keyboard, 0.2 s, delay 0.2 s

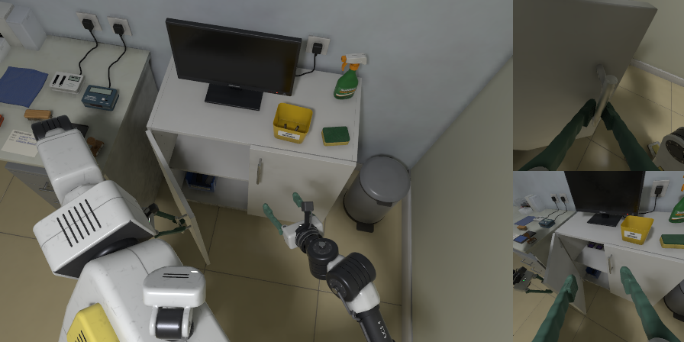R 110 1030 402, -32 56 76, 92 1 38, 79. L -234 1362 443, 76 63 14, 18 -1 -98, 10. Camera 1577, 3 90 44, 100 -3 0

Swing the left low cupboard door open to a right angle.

R> a9 f26 w38 e2 x12 L> a48 s9 e7 x10
